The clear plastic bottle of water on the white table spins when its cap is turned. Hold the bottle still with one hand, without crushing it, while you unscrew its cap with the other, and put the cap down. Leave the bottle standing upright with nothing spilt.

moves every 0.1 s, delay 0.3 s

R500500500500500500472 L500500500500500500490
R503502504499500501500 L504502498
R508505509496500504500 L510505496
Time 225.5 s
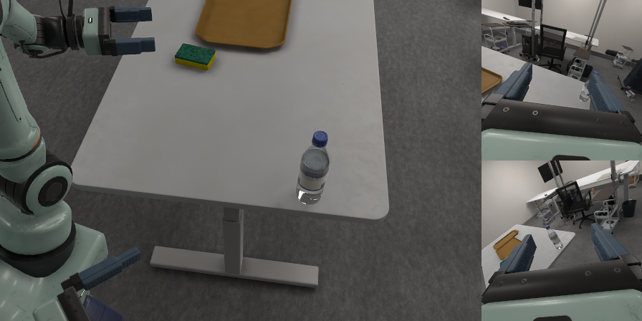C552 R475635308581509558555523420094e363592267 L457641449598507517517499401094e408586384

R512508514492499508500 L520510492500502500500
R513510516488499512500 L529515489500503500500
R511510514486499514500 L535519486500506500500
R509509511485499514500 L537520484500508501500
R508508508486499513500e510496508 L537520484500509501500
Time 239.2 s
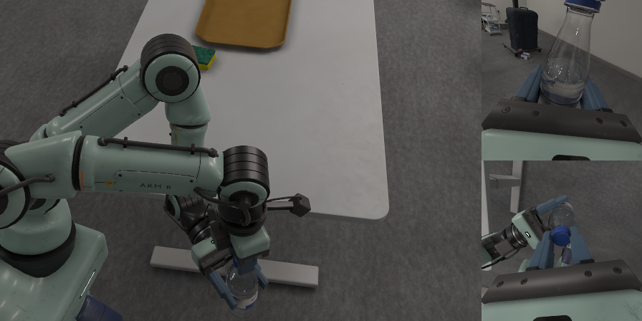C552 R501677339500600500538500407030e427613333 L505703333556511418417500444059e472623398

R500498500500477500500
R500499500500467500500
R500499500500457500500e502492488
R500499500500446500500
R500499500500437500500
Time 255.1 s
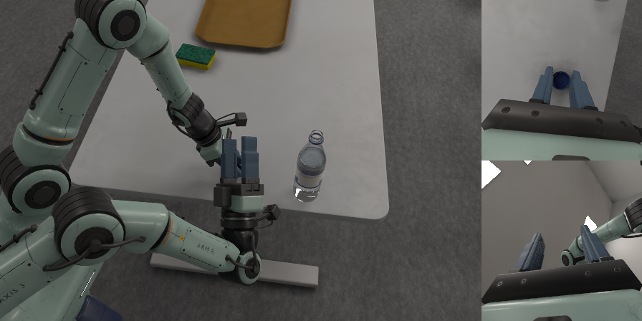C552 R500659392500440580450569552062e445644336 L501729426550587495488501401042e448608414

L499491500
L497481500
L493467501
L487457501499500500538
L483452502
L482452502
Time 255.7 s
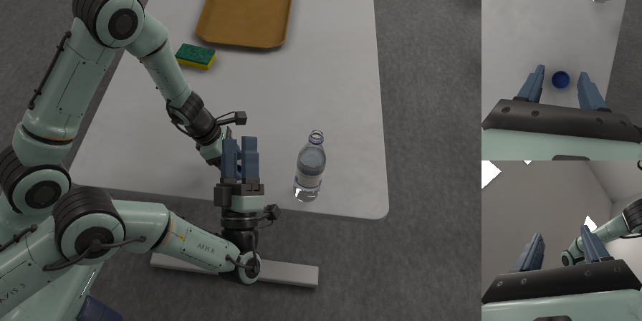C552 R500659392500440580450569552062e445644336 L501726426550586495488501401056e447607413

L484460501500500501500
L487470501
L492483500
hold
hold
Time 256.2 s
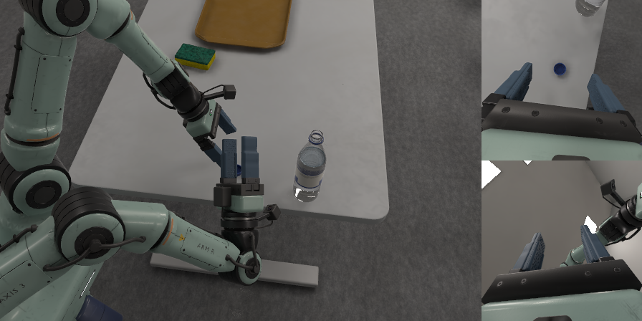C552 R500659392500440580450569552062e445644336 L494707427550586494489500401094e432594404

L500500500
hold
hold
hold
hold
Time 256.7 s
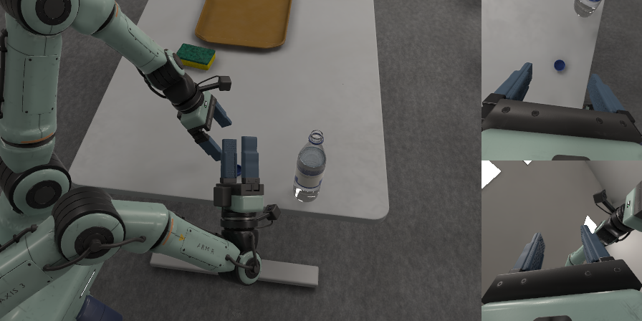C552 R500659392500440580450569552062e445644336 L492703427549587494488500401094e428592401

hold
hold
hold
hold
hold
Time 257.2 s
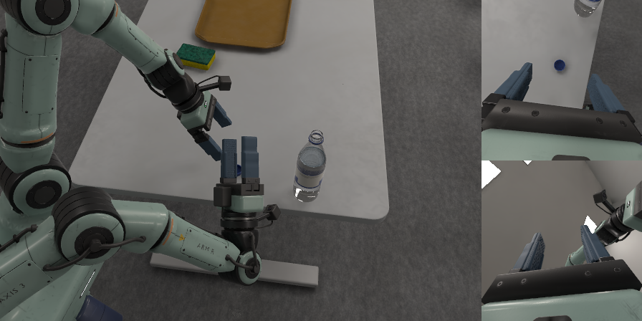C552 R500659392500440580450569552062e445644336 L492702427550587494488500401094e428592401

done
